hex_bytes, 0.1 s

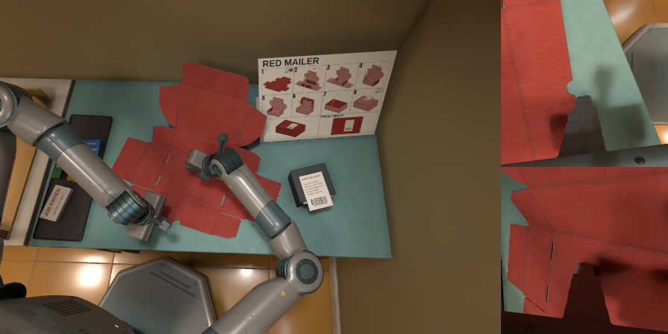R -214 942 348, -58 78 25, 74 63 -24, 0. L -275 945 151, 11 99 0, -30 3 -95, 0. Base. Camera 1759, 0 94 35, 100 0 0

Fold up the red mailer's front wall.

7FC7FE7FD800800800FFF8017E9800800800800FEF800800800
